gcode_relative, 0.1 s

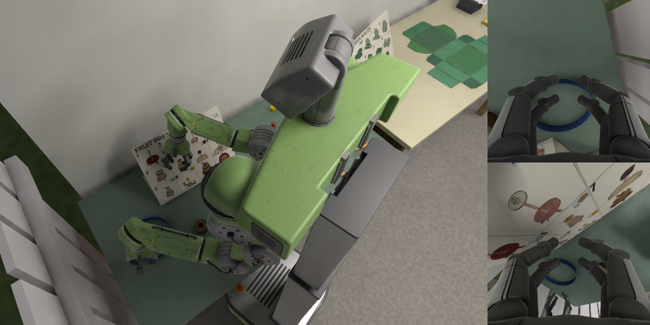R 535 35 126, 6 19 -98, -81 -56 -16, 29, tips 19 -23 147, 18 23 147, -18 23 146, -18 -23 146. L 394 365 33, 13 7 -99, 69 71 14, 30, tips 19 23 147, 18 -23 147, -18 -23 147, -18 23 147. Base. Camera -131 439 1220, 35 -44 -83, -78 -63 0

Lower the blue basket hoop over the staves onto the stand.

T1 G91 G1 X-1.8 Y23.4 Z-11.7 A-0.8 B-1.0 C-0.4 S29.9
T2 G91 G1 X1.2 Y5.2 Z1.0 A0.8 B-0.4 C-2.8 S29.5
